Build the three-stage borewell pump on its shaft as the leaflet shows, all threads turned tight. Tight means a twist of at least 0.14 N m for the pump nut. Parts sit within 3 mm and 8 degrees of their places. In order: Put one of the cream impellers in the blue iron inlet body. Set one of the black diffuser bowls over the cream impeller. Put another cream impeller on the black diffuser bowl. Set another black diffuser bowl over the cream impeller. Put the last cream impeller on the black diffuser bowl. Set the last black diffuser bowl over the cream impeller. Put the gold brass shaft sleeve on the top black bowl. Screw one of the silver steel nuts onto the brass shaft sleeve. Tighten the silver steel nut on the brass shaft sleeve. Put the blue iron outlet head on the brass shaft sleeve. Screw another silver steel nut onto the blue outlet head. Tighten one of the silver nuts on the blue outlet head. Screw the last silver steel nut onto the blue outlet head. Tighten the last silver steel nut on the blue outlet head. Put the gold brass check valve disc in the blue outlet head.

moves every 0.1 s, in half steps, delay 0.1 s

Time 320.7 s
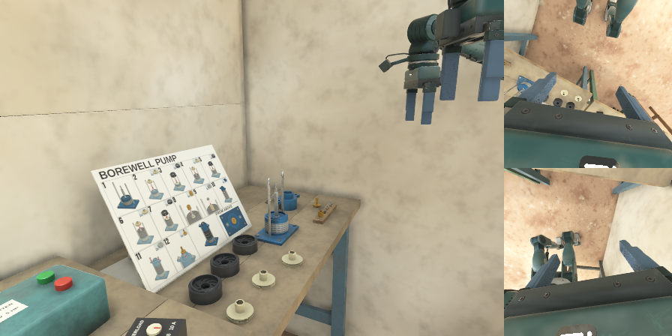C513 R605521448501600500517500598110e676483469 L579507367500600499482499402110e588465294

hold
B503500498
B511499493
B523497485
B534495477
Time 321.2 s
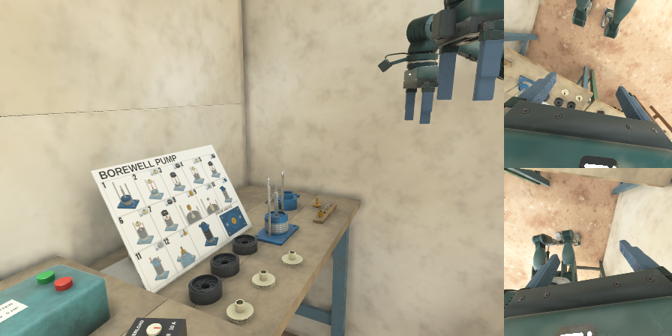C513 R604521450500600501519499598110e674483470 L576507370500600499480499402110e583465297

B544494471
B552492466
B559491461
B564490457
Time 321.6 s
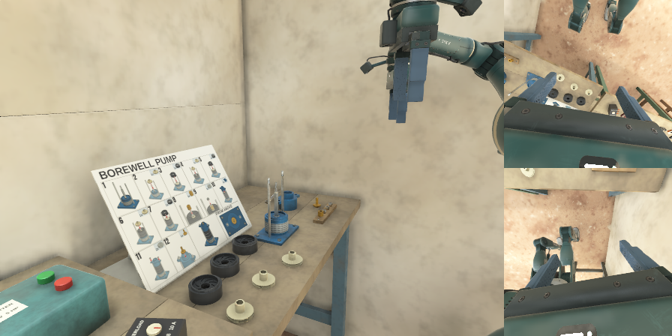C513 R594521463500600500529499596110e667483476 L559507386500600499471499404110e559465312

B567490455
B568490455
B566490456
B563490458
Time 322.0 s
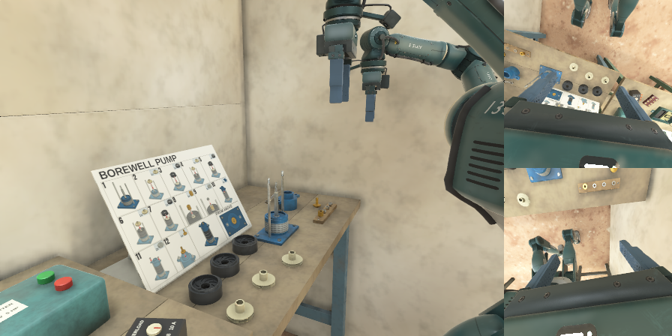C513 R583521481501600500541500591110e657483484 L538507409500600499459499409110e528465336

B558491461
B551492466
B542494472
B532496479
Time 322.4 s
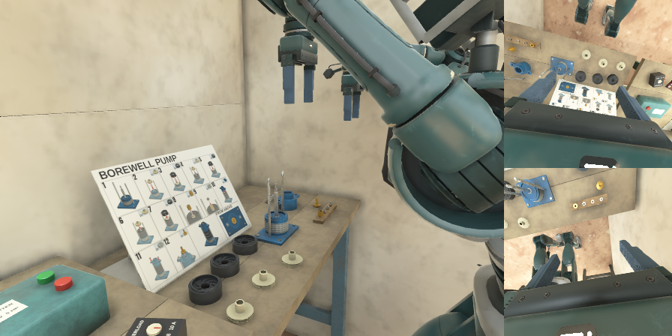C513 R577521495501600500549500587110e651483490 L525507428500600499450499413110e511465353

B521498486
B510499493
hold
hold
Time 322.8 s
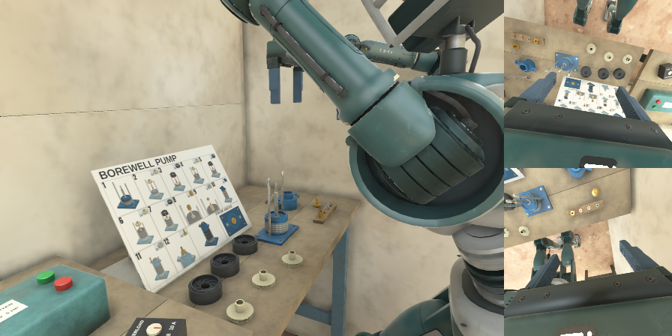C513 R575521500501600500552500585110e649483493 L521507435500600499447499415110e502465363

hold
hold
hold
hold
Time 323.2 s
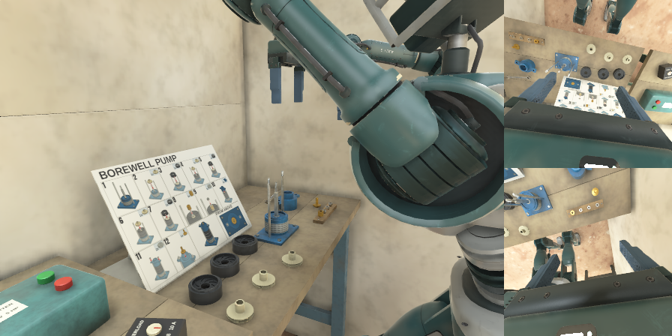C513 R575521500501600500552500585110e649483493 L522507434500600499447499415110e502465363

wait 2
R503504505500504500500
R507508508500508502500
R510514512498512502500e512514501
R513518515498516502500e516516499
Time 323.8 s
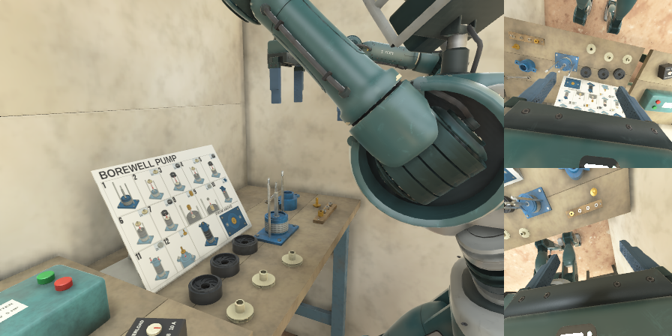C513 R576522501500600500556500583110e649484494 L521507434500600499447499415110e502465363

R514524519497522503500e518522502
R516530522497524503500e522532505
R518536522495526503500e520536504
R516542520495528503500e520540504
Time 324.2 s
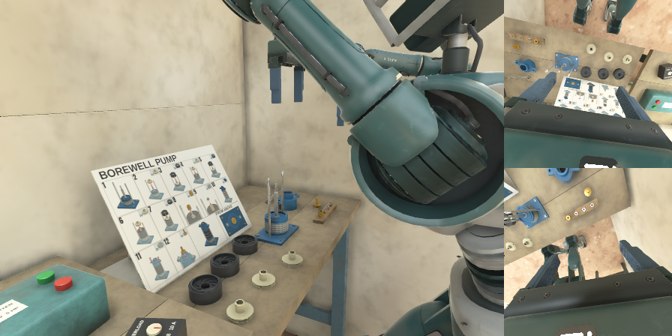C513 R580529506497600497570504571110e654491494 L521507434500600499447499415110e502465363

R512548519495528503500e517544508
R507552516494528501500e512548513
R501556513494528501500e507552514
R496560507494528501500e501554515
